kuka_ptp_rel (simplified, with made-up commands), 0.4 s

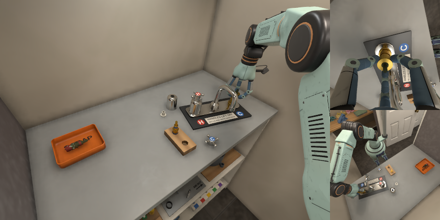R joints 45 34 68 8 71 -166, 418 -415 80, 0 0 -100, -49 87 0, 30, tips 0 -23 146, 20 11 146, -20 12 146. Torso joints 166. Base. Camera 122 237 490, 60 -48 -64, -59 -80 5

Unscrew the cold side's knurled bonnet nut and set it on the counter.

PTP_REL {A1 0.54, A2 -1.62, A3 -4.28, A4 -0.13, A5 5.77, A6 0.07}
GRIP(15.7)
